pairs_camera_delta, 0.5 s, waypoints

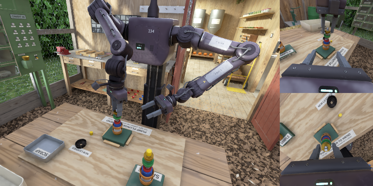R -106 84 646, -5 89 45, -58 -40 71, 40. L 33 94 699, -91 39 -12, -30 -45 84, 70. Base. Camera 540, 5 -89 -45

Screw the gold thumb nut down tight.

R: position x=-1 y=+0 z=+0 rotation rx=+0.5 ry=-7.5 rz=-3.7 grip=-20 | L: position x=+0 y=+0 z=+0 rotation rx=-0.1 ry=+0.0 rz=+0.0 | base forward=+0 left=+0 turn_left=+0.0
